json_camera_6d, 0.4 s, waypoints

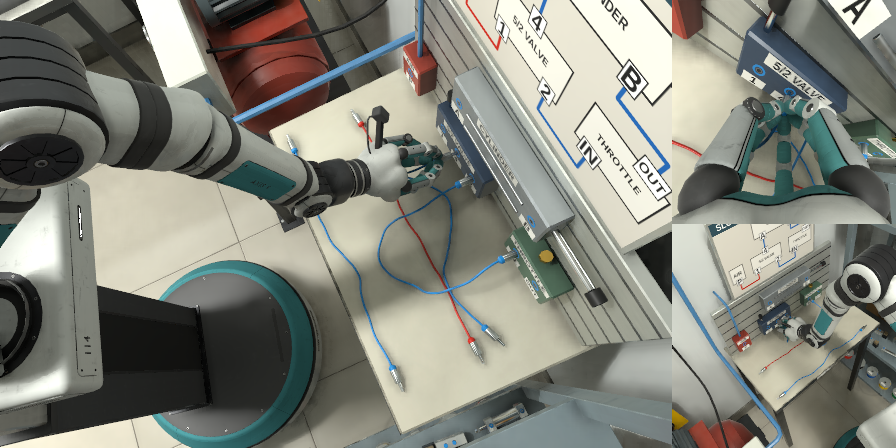R 168 -113 830, 85 -24 46, 29 95 -5, 7, tips 0 -12 147, 12 -4 147, 8 9 147, -6 9 147, -11 -4 147. Camera 884, -16 -28 -95
{"arm": {"position": [0.168, -0.113, 0.830], "rotation": [0.430, -0.177, -0.885, 0.293, 0.955, -0.049], "gripper": 0.007, "thumb": [0.000, -0.012, 0.147], "index": [0.012, -0.004, 0.147], "middle": [0.008, 0.009, 0.147], "ring": [-0.006, 0.009, 0.147], "little": [-0.011, -0.004, 0.147]}}

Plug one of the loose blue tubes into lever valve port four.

{"arm": {"position": [0.172, -0.114, 0.830], "rotation": [0.430, -0.180, -0.885, 0.297, 0.953, -0.049], "gripper": 0.000, "thumb": [0.000, -0.011, 0.146], "index": [0.011, -0.003, 0.147], "middle": [0.006, 0.009, 0.147], "ring": [-0.005, 0.001, 0.143], "little": [-0.005, 0.003, 0.142]}}
